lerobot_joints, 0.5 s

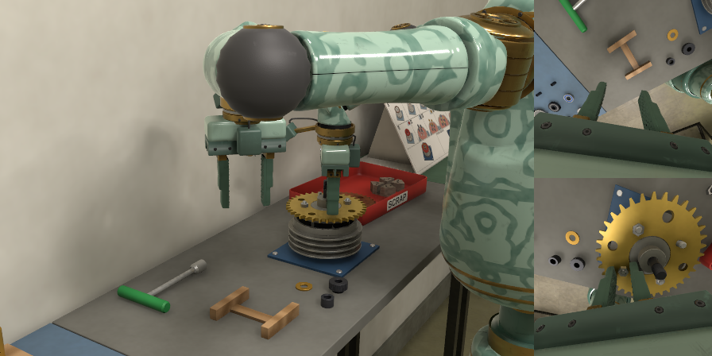R joints 84 7 -99 101 108 -98 95, 358 35 955, 0 0 -100, 51 -86 0, 21. L joints 105 71 -103 128 122 -103 43, 360 305 1052, 0 1 -100, -71 -70 0, 49. Torso joints 391. Base. Camera -196 1081 1402, 53 -79 -32, -83 -56 0
{"right_j1.pos": 84.1, "right_j2.pos": 7.1, "right_j3.pos": -98.9, "right_j4.pos": 100.9, "right_j5.pos": 107.8, "right_j6.pos": -98.5, "right_j7.pos": 94.6, "right_grip.pos": 19, "left_j1.pos": 104.5, "left_j2.pos": 71.0, "left_j3.pos": -103.5, "left_j4.pos": 128.0, "left_j5.pos": 121.8, "left_j6.pos": -102.6, "left_j7.pos": 43.5, "left_grip.pos": 45, "t1.pos": 390.9, "forward.pos": 0.0, "left.pos": 0.0, "turn_left.pos": 0.0}

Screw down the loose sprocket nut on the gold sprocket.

{"right_j1.pos": 77.4, "right_j2.pos": 7.8, "right_j3.pos": -92.1, "right_j4.pos": 100.9, "right_j5.pos": 106.8, "right_j6.pos": -107.9, "right_j7.pos": 30.0, "right_grip.pos": 19, "left_j1.pos": 104.5, "left_j2.pos": 70.9, "left_j3.pos": -103.5, "left_j4.pos": 128.0, "left_j5.pos": 121.7, "left_j6.pos": -102.6, "left_j7.pos": 43.5, "left_grip.pos": 45, "t1.pos": 391.4, "forward.pos": 0.0, "left.pos": 0.0, "turn_left.pos": 0.0}
